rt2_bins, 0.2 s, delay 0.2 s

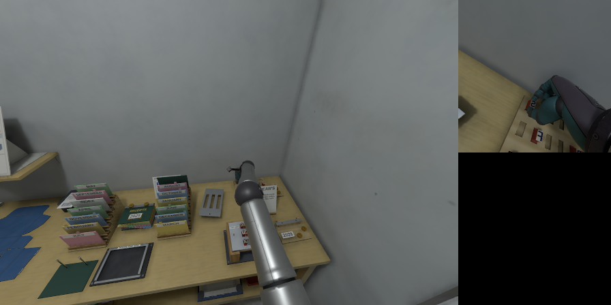R 831 33 34, -1 10 -99, 100 7 0, 4, tips 16 33 124, 16 61 124, 6 43 69, -10 40 61, -21 40 55. Base. Camera 33 148 784, 84 -6 -54, -7 -100 0

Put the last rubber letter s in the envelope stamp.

0 103 132 151 128 128 128 255 128 128 128 128 128 128 128 128 127 128 129 127 128 129 127 128 128 128
